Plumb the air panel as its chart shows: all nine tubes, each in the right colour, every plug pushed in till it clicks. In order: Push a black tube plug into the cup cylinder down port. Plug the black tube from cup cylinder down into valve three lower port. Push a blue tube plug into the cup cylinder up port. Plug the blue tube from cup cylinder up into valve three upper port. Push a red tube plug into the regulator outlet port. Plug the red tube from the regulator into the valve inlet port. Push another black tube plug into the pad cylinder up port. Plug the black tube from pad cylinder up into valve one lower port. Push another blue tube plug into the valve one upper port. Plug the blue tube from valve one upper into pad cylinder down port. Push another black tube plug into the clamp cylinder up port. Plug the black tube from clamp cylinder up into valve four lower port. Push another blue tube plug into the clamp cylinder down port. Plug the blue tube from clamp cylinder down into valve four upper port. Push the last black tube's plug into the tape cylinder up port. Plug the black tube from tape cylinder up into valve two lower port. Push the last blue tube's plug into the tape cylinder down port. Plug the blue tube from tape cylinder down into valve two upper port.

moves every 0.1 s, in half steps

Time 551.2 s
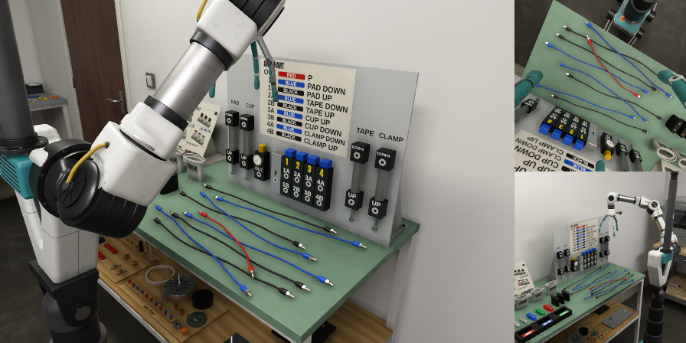C523 R496550505500600500427500568175t500404700i583548700m417548700e497496417

R496498500
R498504498t500506500i495497500m505497500
R500514492t500512500i490494500m510494500
R502518492t500512500i490494500m510494500
Rt500511500i491495500m509495500
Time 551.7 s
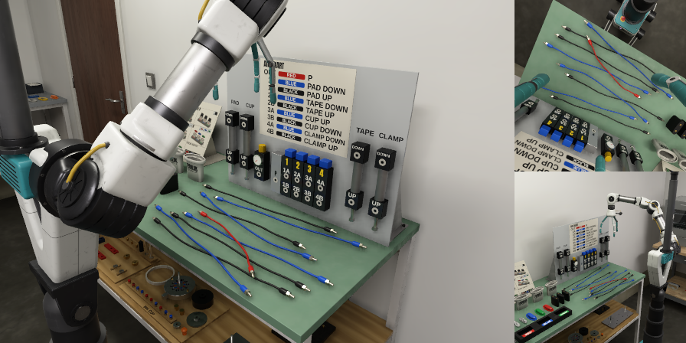C523 R496552504500600500427500569156t500415700i573542700m427542700e498497416

Rt500511500i490495500m510495500
Rt500511500i491495500m509495500
Rt500511500i491495500m509495500
R496498498t500511500i491494500m509494500
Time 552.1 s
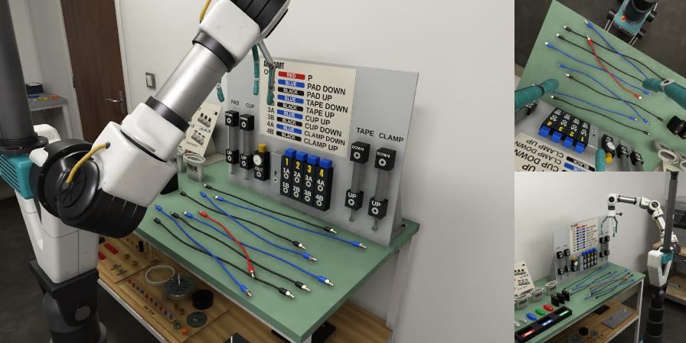C523 R497553504500600500427500569130t500430700i562536700m438536700e499497416

Rt500511500i491494500m509494500
R496496498t500511500i490494500m510494500
R496486500t500511500i490495500m510495500e512502502
R496470500t500511500i490495500m510495500e520496506
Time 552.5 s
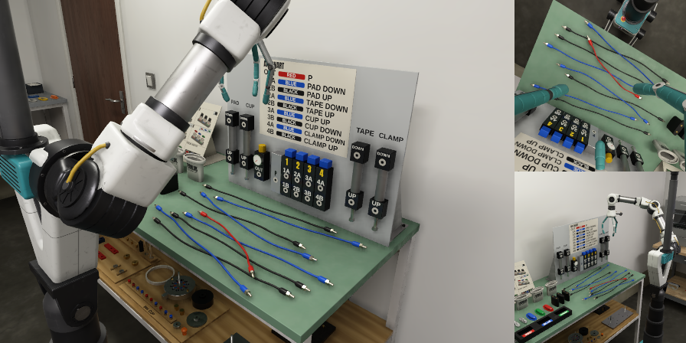C523 R497552504500600500427500569100t500445700i549528700m451528700e499497416

R496452500t500512500i490494500m510494500e526486510
R496438500t500512500i490494500m510494500e524478510
R496436500t500512500i490494500m510494500e520472510
R494438500t500512500i489494500m511494500e518470510
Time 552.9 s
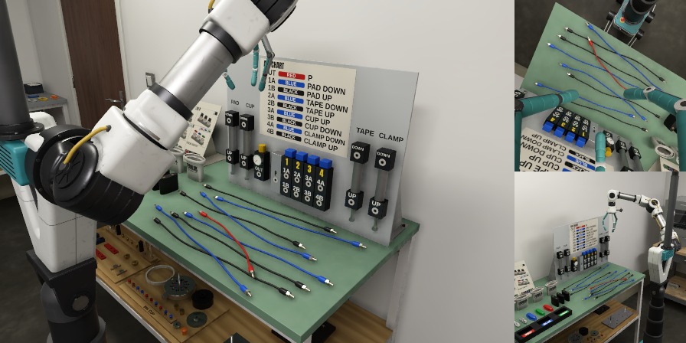C523 R497543504500600500427500568070t500460700i537521700m463521700e502493417

R496444500t500512500i489494500m511494500e518468508
R496444500t500513500i489494500m511494500e518468508
R496448500t500506500i489494500m511494500e520470510
R496456500t500506500i495497500m505497500e524474508
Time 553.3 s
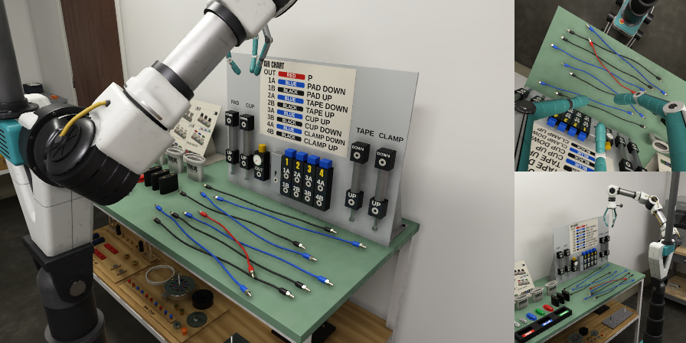C523 R497534504500600500427500568039t500476700i523514700m477514700e505488418

R496474500i496497500m504497500e522490508
Rt500509498i492495497m508495497e516500506
Rt500501500i498499500m502499500
hold
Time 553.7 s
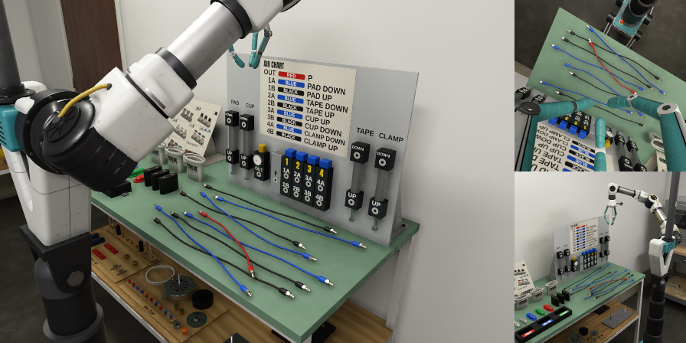C523 R497531504500600500427500568023t500482699i516509698m484509698e508486419

R496496500t500496501
hold
hold
hold
R492502504502496502500
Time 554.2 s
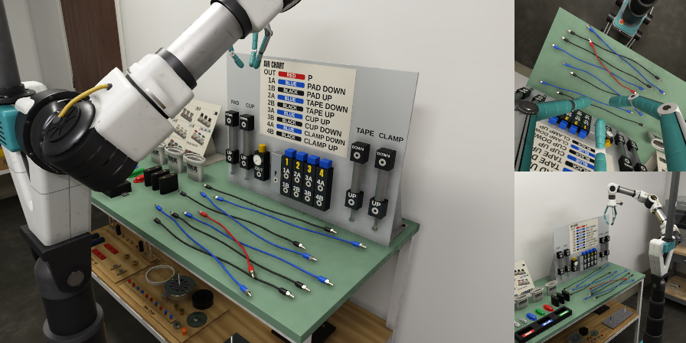C523 R497531504500600500427500569030t500478700i518511700m482511700e507486419

R486508508504492506500
R478518516506484512500
R468528522510476518500e524528502
R458536531514468524500e530536500
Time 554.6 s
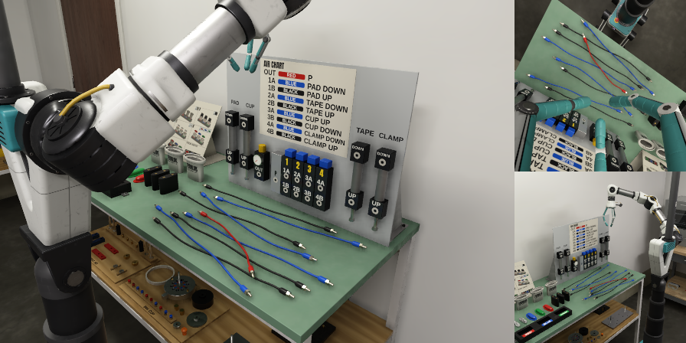C523 R493535507492600504421492561030t500478700i518511700m482511700e510489420

R447542537520460532500e536544497
R437544541527456538500e542554497
R427544545533452544500e548566495
R419540547541452547500e554576491
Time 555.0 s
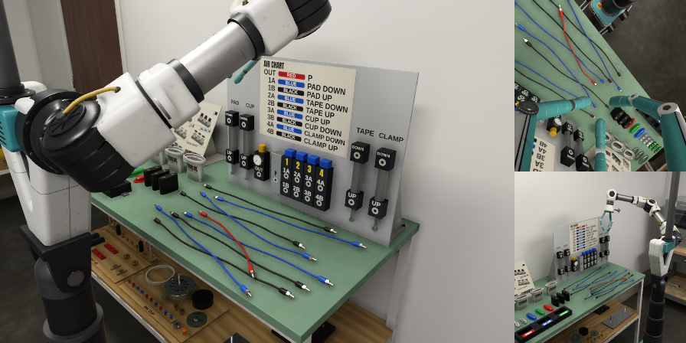C523 R481542514469594513413467536030t500478700i518511700m482511700e515496420

R413532547547452551500e556584487
R411520547555454555500e558596483
R415506545563460559500e558604477
R425492547569468561500e556612471
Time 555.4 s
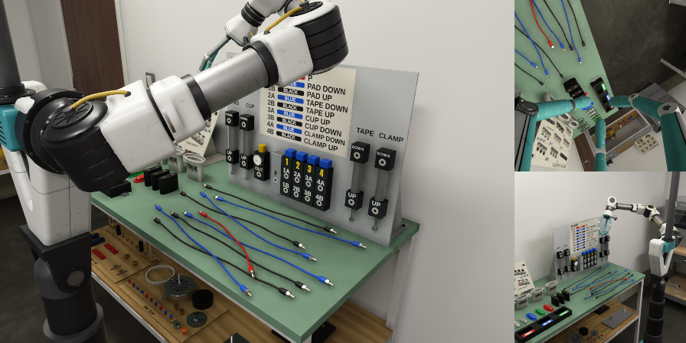C523 R465544523437573527424435499030t500478700i518511700m482511700e524510418

R443478547575480561500e553616463
R467470548577494559500e549624459
R495466548577508555500e545632451
R525466548575524551500e539630441
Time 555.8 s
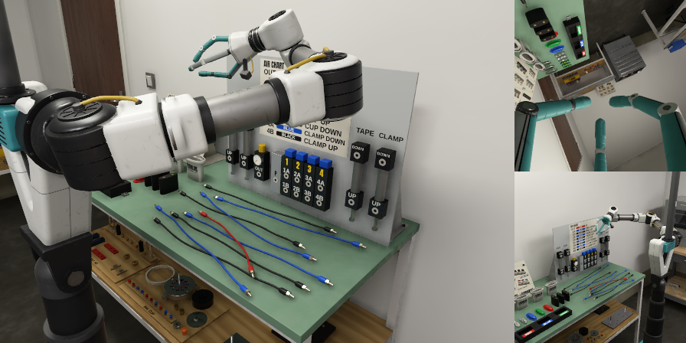C523 R459537533418532547448422464030t500478700i518511700m482511700e532529412

R547452545571538545500e533622436
R561422539565548537500e523604442
R568396531556556531500e515584448
R578388519548560523500e509576450
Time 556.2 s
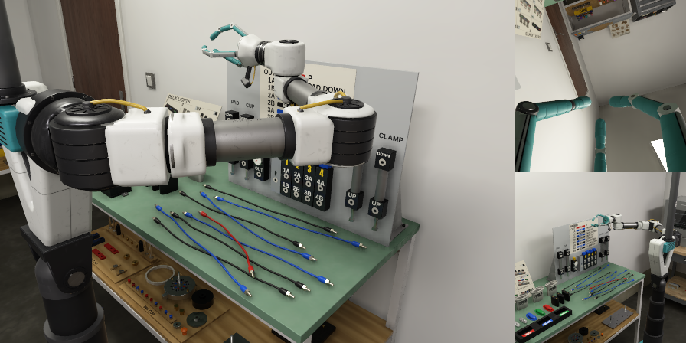C523 R470521541431494572453428449030t500478700i518511700m482511700e536546403

R588404509536562517500e507564450
R596432497522564512500e505564450
R598464485508562506500e503560446
R590490475492558504500e501550448
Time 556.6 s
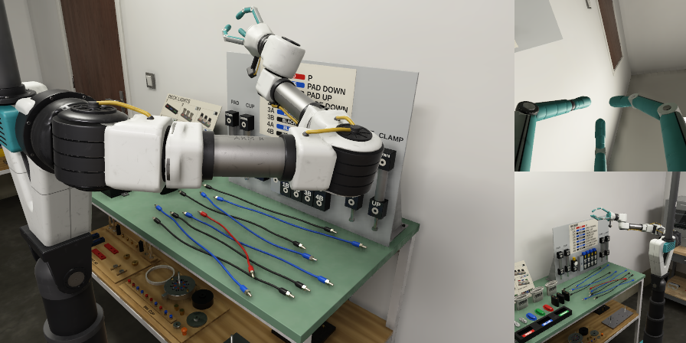C523 R489510542461481590441430459030t500478700i518511700m482511700e537555395

R576498467478550506500e503518448
R555502461462540513500e505480450
R533510454450532517500e505448454
R511528442442528519500e505432452
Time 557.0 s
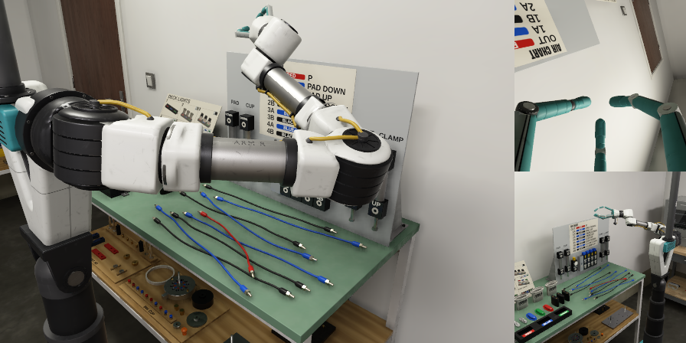C523 R500512536483498599440421488030t500478700i518511700m482511700e538554388

R495550430436524515500e503426448
R489580420432522507500
R501630422422518495500
R523696428414514483500
